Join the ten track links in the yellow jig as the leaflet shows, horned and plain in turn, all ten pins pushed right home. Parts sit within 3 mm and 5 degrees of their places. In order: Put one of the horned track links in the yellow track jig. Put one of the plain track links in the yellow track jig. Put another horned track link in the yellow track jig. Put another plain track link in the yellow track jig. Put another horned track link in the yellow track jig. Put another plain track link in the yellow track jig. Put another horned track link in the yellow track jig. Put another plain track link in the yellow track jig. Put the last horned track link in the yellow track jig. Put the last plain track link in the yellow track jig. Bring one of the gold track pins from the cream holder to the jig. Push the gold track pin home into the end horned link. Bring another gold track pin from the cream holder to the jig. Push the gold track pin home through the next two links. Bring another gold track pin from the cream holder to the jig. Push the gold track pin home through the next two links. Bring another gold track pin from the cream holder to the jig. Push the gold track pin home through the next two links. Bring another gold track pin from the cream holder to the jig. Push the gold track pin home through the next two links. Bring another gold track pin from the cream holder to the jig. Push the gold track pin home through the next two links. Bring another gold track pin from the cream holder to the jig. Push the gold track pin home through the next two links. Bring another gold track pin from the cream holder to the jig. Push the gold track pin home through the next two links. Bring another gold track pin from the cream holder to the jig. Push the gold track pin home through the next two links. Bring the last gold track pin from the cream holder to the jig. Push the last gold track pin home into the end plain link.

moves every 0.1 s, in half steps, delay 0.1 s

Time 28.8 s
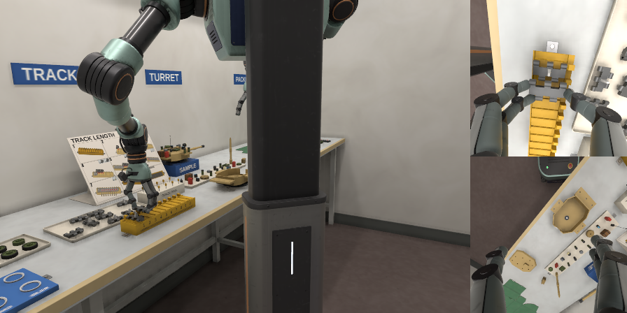C512 R520528641500600499403500477126t500425646i512574647m488574647e546491569 L422595509502600497412503546047t500532645i512464646m488472646e429496443

hold
hold
hold
L503498499
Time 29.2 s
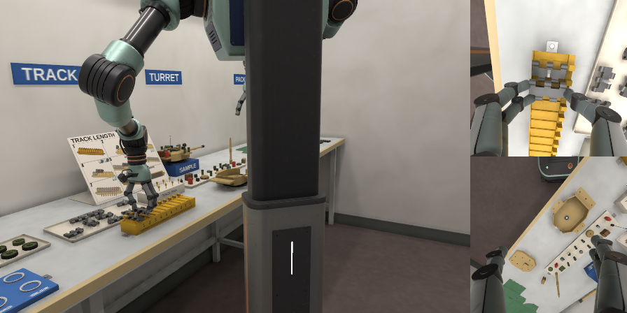C512 R520528641500600499403500477126t500425646i512574647m488574647e546491569 L421595509502600497411503546047t500532645i512464646m488472646e429495443

hold
hold
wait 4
L501500498
L501502498502500501500
